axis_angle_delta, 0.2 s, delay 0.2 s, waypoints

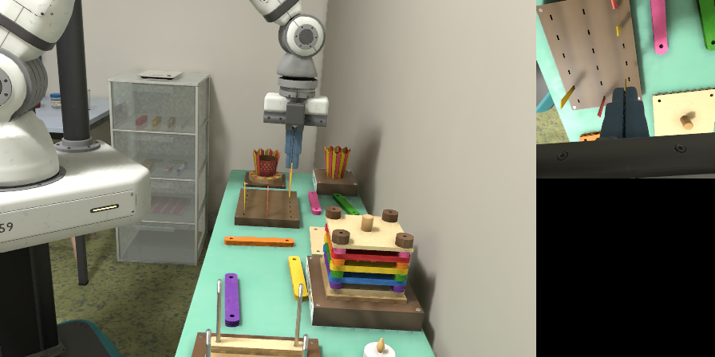R 295 423 795, 0 0 -100, 68 73 0, 0. Camera 932 -148 1040, -74 60 -31, 61 79 5

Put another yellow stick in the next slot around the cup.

position: -2.7 0.9 0.5; rotation: 0.05 0.04 -1.00 17.0
